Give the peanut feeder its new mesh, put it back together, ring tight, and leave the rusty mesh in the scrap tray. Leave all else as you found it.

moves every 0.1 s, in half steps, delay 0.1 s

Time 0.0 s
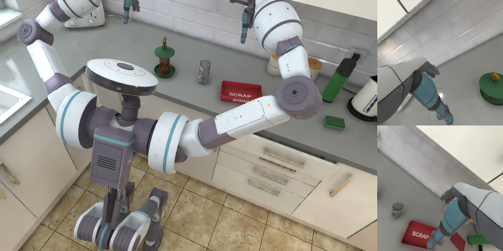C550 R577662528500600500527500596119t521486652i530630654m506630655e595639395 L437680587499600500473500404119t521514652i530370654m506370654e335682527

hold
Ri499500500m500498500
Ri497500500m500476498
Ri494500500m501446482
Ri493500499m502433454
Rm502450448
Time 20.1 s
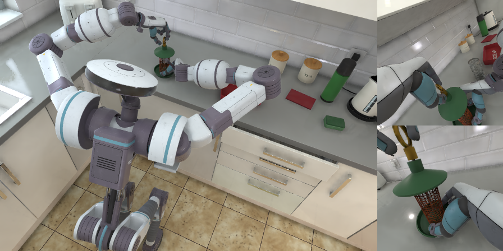C550 R486756570440571537549496587041t531517653i526602655m508554591e598687470 L479705574525595517421530447014t522466653i523418655m508446593e338704534

L459506507499508498500
L467506490500508500500i500501500
L476504477498506501500i500503500
L494504468498506501500i500504499
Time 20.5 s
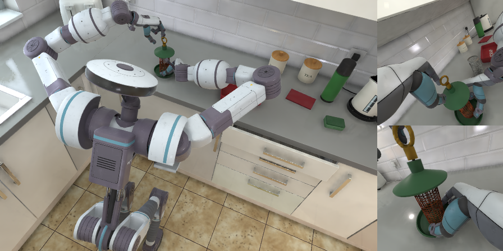C550 R486756570440571537549496587041t531517653i526602655m508554591e598687470 L472705574527595516418531452016t522466653i523414655m508446593e332706530

L508504471498506501500i501505499e496496498
L524506478498508501500i500504499e509492506
L536506489498508501500
L540506507498508501500
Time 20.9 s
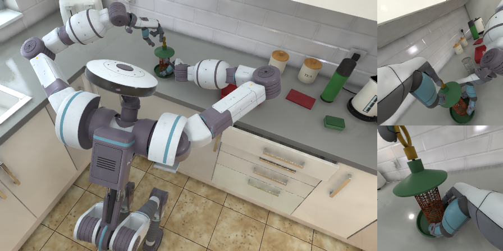C550 R486756570440571537549496587041t531518653i526603655m508554591e598687470 L472705567527595515416531455014t522466653i523419654m508446593e331706529

L539506523500508500500
L529506538499508498500i499497501
L516504547499506498500
L499504550499506498500i499496501
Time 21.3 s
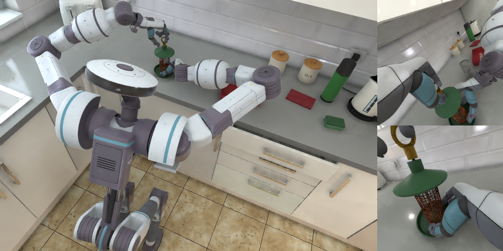C550 R486756570440571537549496587041t531518653i526603655m508554591e598687470 L479705569528595513414531460013t522466653i523421654m508446593e337706533

L483504547500506500500
L469506537500506500500i499497500
L462504522500506500500e473506484
L463504505500506500500e468500480
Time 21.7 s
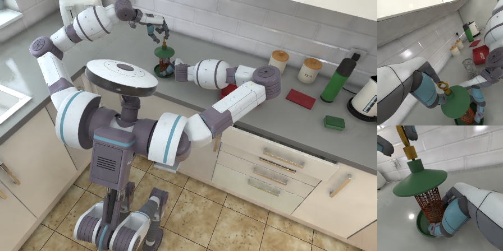C550 R486756570440571537549496587041t531517653i526602655m508554591e598687470 L477705576528595512412531464015t522466653i523416655m508446593e337708534

L466504488498506501500
L478506476498506501500i500503499
L493504471498508501500i500504499
L511506474500508500500i500502500
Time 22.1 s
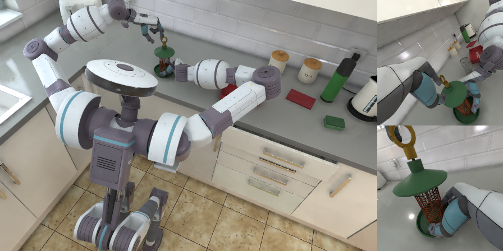C550 R486756570440571537549496587041t531517653i526602655m508554591e598687470 L470705573529595511411531467015t522466653i523416655m508446593e331708530

L525506479498508501500
L535506492497506499500
L539504506497506499500
L537506524500508500500
